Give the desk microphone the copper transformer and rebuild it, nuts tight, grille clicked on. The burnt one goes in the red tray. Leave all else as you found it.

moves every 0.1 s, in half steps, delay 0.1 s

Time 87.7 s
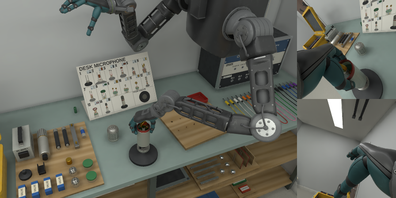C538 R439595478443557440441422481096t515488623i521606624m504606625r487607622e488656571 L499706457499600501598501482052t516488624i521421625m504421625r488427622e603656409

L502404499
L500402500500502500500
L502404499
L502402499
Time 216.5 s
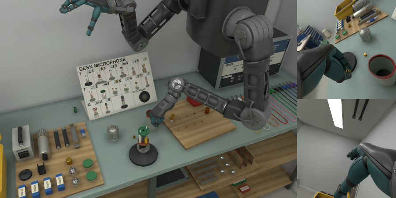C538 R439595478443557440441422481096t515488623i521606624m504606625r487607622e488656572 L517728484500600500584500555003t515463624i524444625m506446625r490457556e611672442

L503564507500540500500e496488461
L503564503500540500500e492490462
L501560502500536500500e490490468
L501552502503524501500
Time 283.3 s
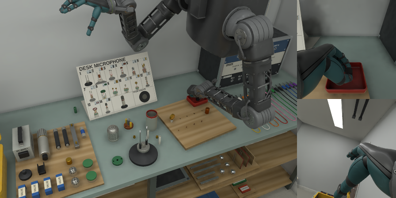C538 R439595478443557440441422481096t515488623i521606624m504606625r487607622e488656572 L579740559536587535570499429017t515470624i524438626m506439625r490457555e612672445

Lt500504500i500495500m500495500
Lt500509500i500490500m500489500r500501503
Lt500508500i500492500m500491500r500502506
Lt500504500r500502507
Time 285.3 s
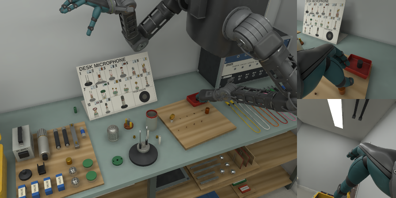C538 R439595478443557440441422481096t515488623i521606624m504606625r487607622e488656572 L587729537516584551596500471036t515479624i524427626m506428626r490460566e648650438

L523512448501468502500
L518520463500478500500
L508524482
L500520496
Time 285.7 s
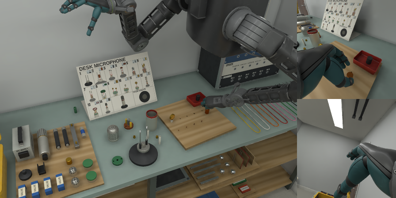C538 R439595478443557440441422481096t515488623i521606624m504606625r487607622e488656572 L592731528506584555599500489036t515479624i524427626m506428626r490460566e662636447

L498510501
hold
hold
hold
L495484491
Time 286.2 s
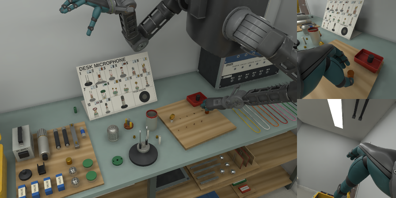C538 R439595478443557440441422481096t515488623i521606624m504606625r487607622e488656572 L591733528505584554599500490036t515479624i524427626m506428626r490460566e662637448

L491472482
L490482474
L491502476500498500500
L492516484
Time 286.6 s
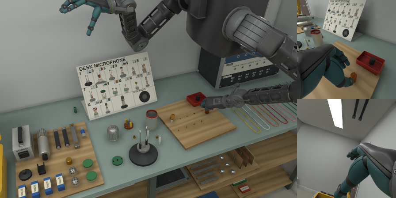C538 R439595478443557440441421481096t515488623i521606624m504606625r487607622e488656572 L590730524505584554599500490036t515479624i524427626m506428626r490460566e662635444

L495520493
L500514500
hold
hold
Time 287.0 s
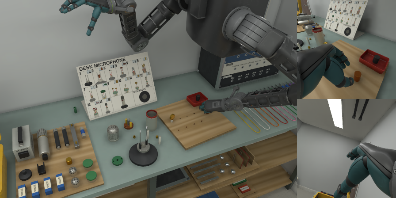C538 R438595478443557440441422481096t515488623i521606624m504606625r487607622e488656572 L589733522505584554600500490036t515479624i524427626m506428626r490460566e660637444

hold
hold
L500502506
L502506516
L503512529
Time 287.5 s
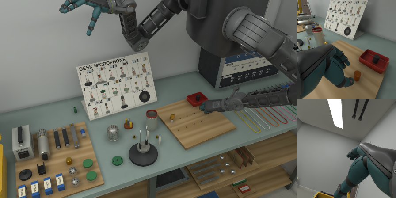C538 R439595478443557440441422481096t515488623i521606624m504606625r487607622e488656572 L589733523505584554600500490036t515479624i524427626m506428626r490460566e661637444

L503518535500502500500
L502526533
L503530525
L503526514
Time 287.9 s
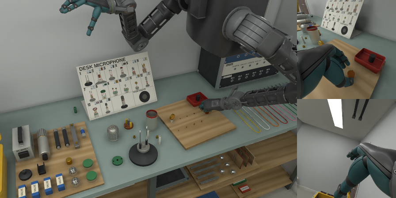C538 R439595478443557440441422481096t515488623i521606624m504606625r487607622e488656572 L590737530505584554599500490036t515479624i524427626m506428626r490460566e660641452

L500520504
L499512498
hold
L500500500
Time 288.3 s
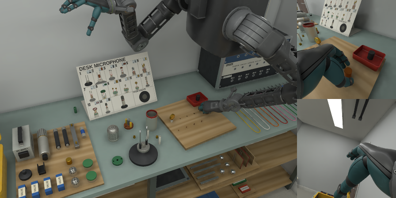C538 R438595478443557440441422481096t515488623i521606624m504606625r487607622e488656572 L590741531505584554599500490036t515479624i524427626m506428626r490460566e659643453

hold
hold
Lt500495500i500506500m500506500
hold
Lt500495500i500506500m500506500
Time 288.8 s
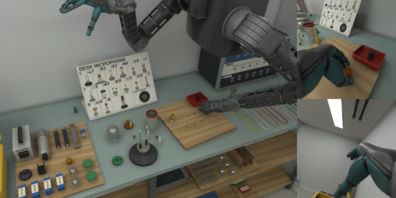C538 R439595478443557440441422481096t515488623i521606624m504606625r487607622e488656572 L590741531505584554599500490031t515477624i524430626m506431626r490460566e659643453

Lt500496500i500506500m500506500
Lt500496500i500506500m500506500
Lt500496500i500507500m500506500
Lt500498500i500507499m500501499
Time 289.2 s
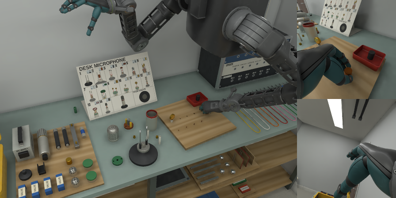C538 R439595478443557440441422481096t515488623i521606624m504606625r487607622e488656572 L590741531505584554599500490020t515472625i524437626m506438626r490460566e659643453

Lt500496499i500503499m500503499
Lt501489497i499504498m499505497r500500498
Lt501483495i498506497m499507497r500500497
Lt501487496i499506498m500506497
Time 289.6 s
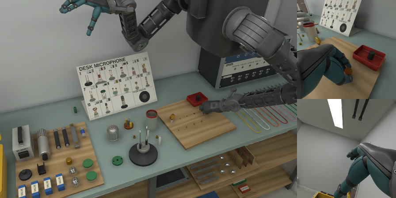C538 R439595478443557440441422481096t515488623i521606624m504606625r487607622e488656572 L590741531505584554599500490017t515471624i524439626m506439625r490460565e659643453

Lt501487497i499507498m500506498r500500497
Lm500507498r500500497
hold
Lt501486496r500499497
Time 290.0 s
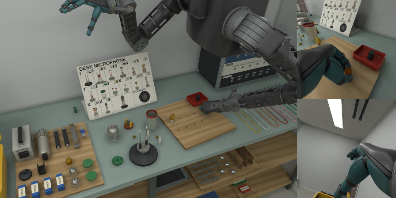C538 R439595478443557440441422481096t515488623i521606624m504606625r487607622e488656572 L590741531505584554599500490016t515471624i524439625m506439625r490460561e659643453

L500498500t501485496
L500484500i499508498r500499497
L497466497m500507497
L483446485499504498500t501485495i498508497r500499498
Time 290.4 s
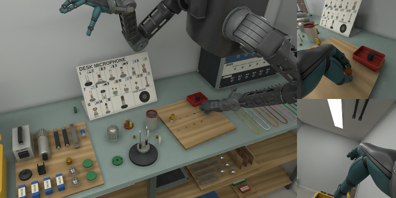C538 R439595478443557440441422481096t515488623i521606624m504606625r487607622e488656572 L590738531505584554599500490016t515471624i524440626m506439626r490459557e660641452

L466434472500510500500t501483495i498508497m499508496
L442430456500516500500t502482494i498509497m499509496r500499499
L432434447500518500500r500499499
L426440441500520500500
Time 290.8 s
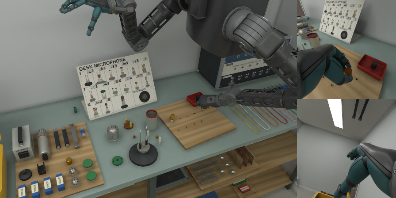C538 R439595478443557440441422481096t515488623i521606624m504606625r487607622e488656572 L582726524510584553598500482016t515470624i524440626m506440625r490458556e655642438

L426446441502520499500
L422450438502520499500e389500389
L420454437502522499500
L419458435500522500500
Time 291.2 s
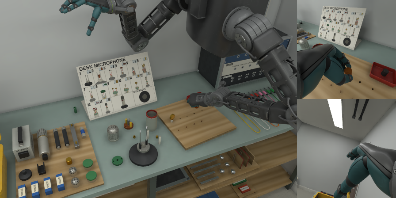C538 R439595478443557440441421481096t515488623i521606624m504606625r487607622e488656572 L566715512517584552595500469016t515470624i524440626m506440625r490457556e636644414

L419460435500520500500
L417460435500520500500
L417462435500520500500
L415464434502520499500
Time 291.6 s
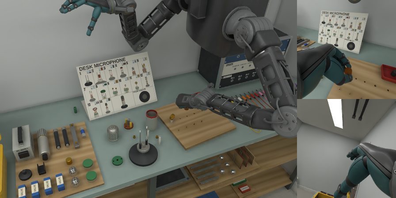C538 R439595478443557440441421481096t515488623i521606624m504606625r487607622e488656572 L550708498524584548590500456016t515470624i524440626m506440625r490457556e616639399

L415466434502520499500
L415468434502520499500
L415468434500520500500
L415468434500520500500
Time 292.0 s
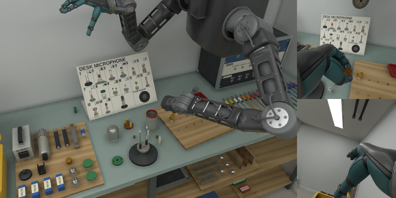C538 R439595478443557440441421481096t515488623i521606624m504606625r487607622e488656572 L532701484531584545583500444016t515470624i524440626m506440625r490457556e602633392

L415470434500520500500
L412472433502520499500
L412476433500520500500
L412480433500520500500
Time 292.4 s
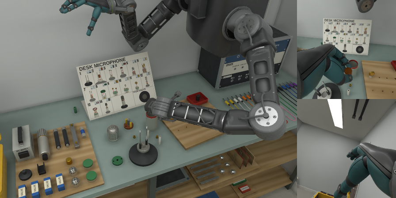C538 R439595478443557440441422481096t515488623i521606624m504606625r487607622e488656572 L515695470537584541574500433016t515470624i524440626m506440625r490457556e592633392

L417488435500518500500
L432500447500512500500
L451512461500506500500
L475520480
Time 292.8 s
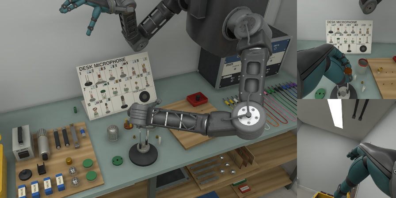C538 R438595478443557440441421481096t515488623i521606624m504606625r487607622e488656572 L500693458541584537566500425016t515470624i524440626m506440625r490457556e579636394

L491522493
L500516500498500501500
hold
hold
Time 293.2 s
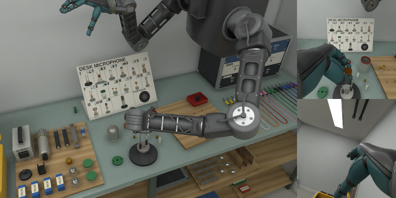C538 R439595478443557440441422481096t515488623i521606624m504606625r487607622e488656572 L498697457541584536566500425016t515470624i524440626m506440625r490457556e576637396

hold
L499510498498500501500
L499522498497500503500
L500538500497500503500t501483495m500508497
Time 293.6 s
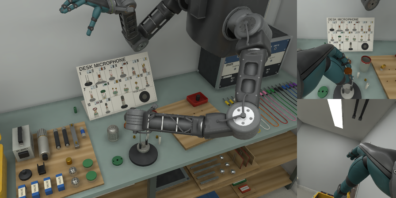C538 R439595478443557440441422481096t515488623i521606624m504606625r487607622e488656572 L498698456541584535566500425016t515470624i524440626m506440625r490457556e576637396

L500552500497500503500
L500562500e491518514
L499568498e489520517
L497562499e488520518
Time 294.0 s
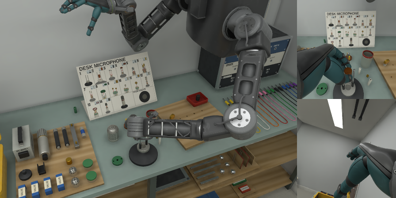C538 R439595478443557440441422481096t515488623i521606624m504606625r487607622e488656572 L498709456539585534566500425016t515470624i524440626m506439626r490457556e575641399

L500556500
L500538500
L500524500
L497510499
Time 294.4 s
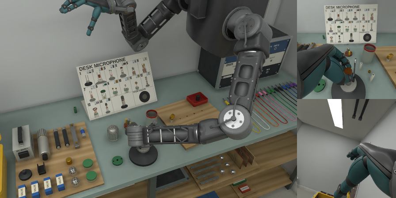C538 R439595478443557440441422481096t515488623i521606624m504606625r487607622e488656572 L498719456539585534566500425016t515470624i524440626m506439626r490457556e573645402

hold
hold
hold
L502506499
L502516499
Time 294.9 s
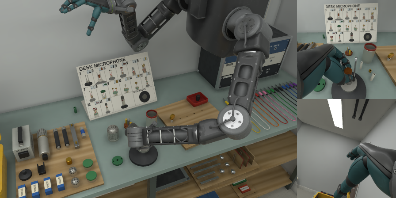C538 R439595478443557440441422481096t515488623i521606624m504606625r487607622e488656572 L498720456539586534566500425016t515470624i524440626m506439626r490457556e573645403

L503528501
L501534502
L501530502
L500522500
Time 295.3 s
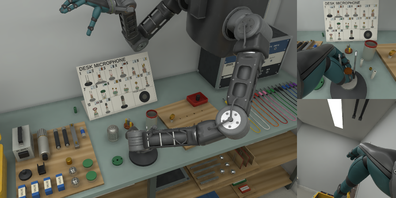C538 R439595478443557440441422481096t515488623i521606624m504606625r487607622e488656572 L498726456539586534566499425016t515470624i524440626m506439626r490457556e572647405

L499510498
hold
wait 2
L500502500
L500504500
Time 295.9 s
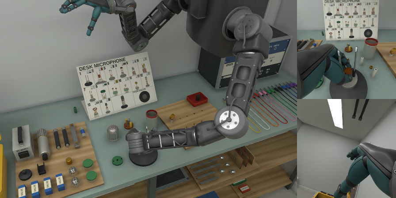C538 R439595478443557440441422481096t515488623i521606624m504606625r487607622e488656572 L498728456539586534566499425016t515470624i524440626m506439626r490457556e572648406

L500506500
L500506500
L500504500
L500504500
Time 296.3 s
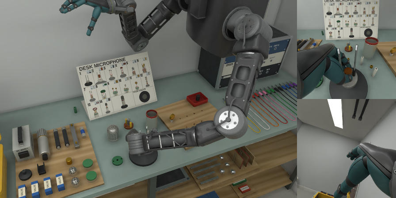C538 R439595478443557440441422481096t515488623i521606624m504606625r487607622e488656572 L498729456539586534566499425016t515470624i524440626m506439626r490457556e571649406

L500504500
L500506500
L500506500t502483495i498510497
L500508500
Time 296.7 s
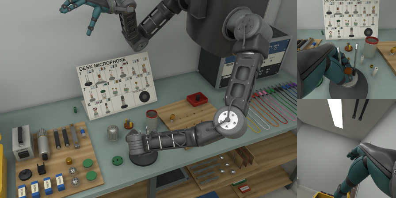C538 R439595478443557440441422481096t515488623i521606624m504606625r487607622e488656572 L498730456539586534566499425016t515470624i524440626m506439626r490457556e571649407

L500508500
L500506500
L500504500
L500504500
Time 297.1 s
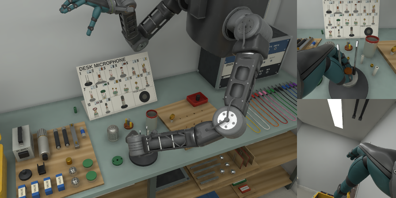C538 R439595478443557440441422481096t515488623i521606624m504606625r487607622e488656572 L498732456539586534566499425016t515470624i524440626m506439626r490457556e571650408

L500500500
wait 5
Lt501487496i498508497m500506498
Lt500495499i499503499m500502499
Lt500501500i500499500m500499500
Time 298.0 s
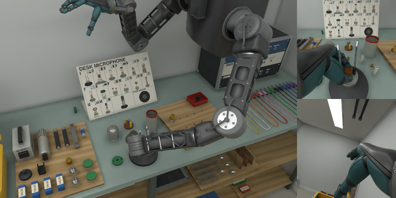C538 R439595478443557440441422481096t515488623i521606624m504606625r487607622e488656572 L498732456539586534566499425016t516470624i524440626m506439626r490457556e571650408

Lt500503500i500497500m500497500
Lt500505500i500495500m500495500
Lt500510499i500487499m500487499r500502504
Lt500506500i500490500m500490500r500501505
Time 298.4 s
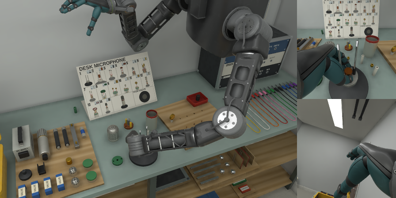C538 R439595478443557440441422481096t515488623i521606624m504606625r487607622e488656572 L498732456539586534566499425022t515474624i524437626m507436626r490457556e571650408

Lt500502500i500494500m500494500r500501505
L500496500r500501506
L500482500i500501500m500501500r500501505
L500464500r500501504
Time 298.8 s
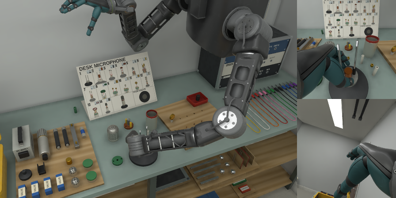C538 R439595478443557440441422481096t515488623i521606624m504606625r487607622e488656572 L498731456539586534566499425037t515479624i524427626m507427626r490459563e571650407

L500438500
L502420499
L502408499
L502408499
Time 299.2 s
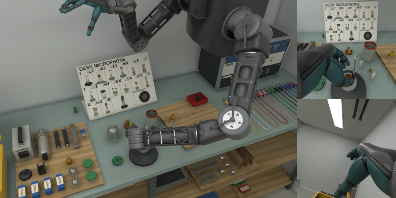C538 R439595478443557440441422481096t515488623i521606624m504606625r487607622e488656572 L498718456539586533566499425036t515479624i524428626m507428626r490460566e575644401

L501416502e509466473
L497432510500500500500e503472480
L490456534496500506500e495484491
L481476561490498512500
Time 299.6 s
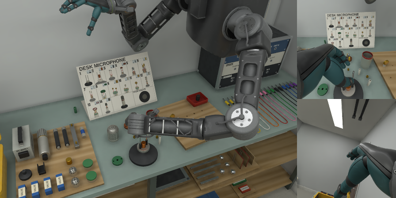C538 R439595478443557440441422481096t515488623i521606624m504606625r487607622e488656572 L498704457539586533566499425036t515479624i524428626m507428626r490460566e576639397

L471496586485498517500
L465512599484498519500
L462524607483498522500
L464532606481496522500
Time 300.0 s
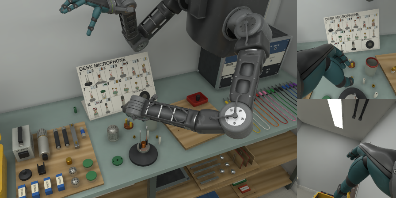C538 R438595478443557440441422481096t515488623i521606624m504606625r487607622e488656572 L491703475528593524567499426036t515479624i524428626m507428626r490460566e568642402

L464542602481496522500
L465550599481496522500
L468562594481496522500
L472570584481496522500
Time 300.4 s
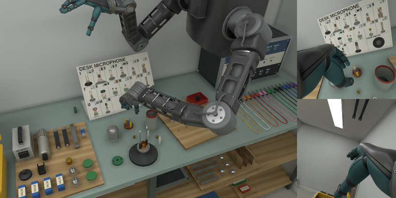C538 R439595478443557440441422481096t515488623i521606624m504606625r487607622e488656572 L484710492515598513568499427036t515479624i524428626m507428626r490460566e561647411

L479578562482498520500
L486578542485498517500
L494562517
L500540504e499510515
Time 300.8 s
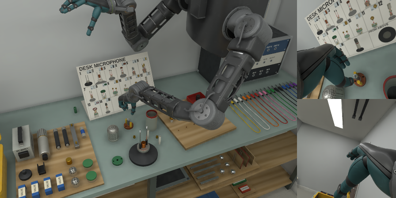C538 R439595478443557440441422481096t515488623i521606624m504606625r487607622e488656572 L479725506501600501569500428036t515479624i524428626m507428626r490460566e556656424

L499520496499500503500e499502503
hold
hold
hold
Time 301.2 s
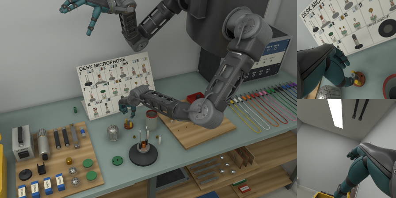C538 R439595478443557440441422481096t515488623i521606624m504606625r487607622e488656572 L479730506499600500570500428036t515479624i524428626m507428626r490460566e556657426

hold
Lt500501500i500498500
Lt499508502i500490502m500494501r500501505
Lt499520502i499481502m499483502r500500525
Lt500528499i498473499m498474501r498474550
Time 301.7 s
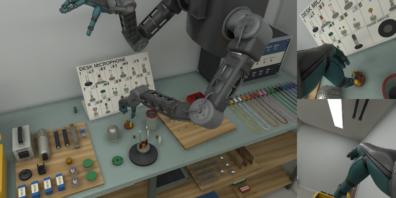C538 R439595478443557440441422481096t515488623i521606624m504606625r487607622e488656572 L479730506499600500570500428053t515487626i524417628m506421627r490462574e556657426

Lt501525497i497477497m498473499r497446550
Lm498482498r497436529
Lt500507498r500462507
Lr501482498
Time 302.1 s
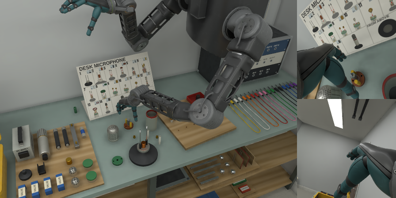C538 R439595478443557440441422481096t515488623i521606624m504606625r487607622e488656572 L479730506499600500570500428096t515511623i521396625m504395626r487405624e556657426

Lr501492498
L500506500t500484501i500511500m500511499r500509499
L500518500502502499500m500512500r500511500
L501536502t500486501i500512500m500511500r500512500
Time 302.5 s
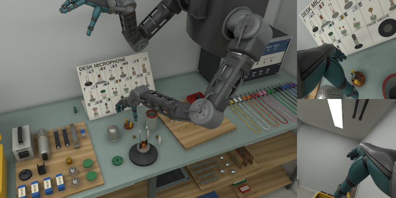C538 R439595478443557440441422481096t515488623i521606624m504606625r487607622e488656572 L479731506499600500570500428088t515504624i521403626m504400625r488402622e556657426

L499552503i500504500m500505500
L499564503499502498500i500504500m500505500r500504500
L500566500t500499500i501500500m500501500
L500556500500500500500t500494500i500502500
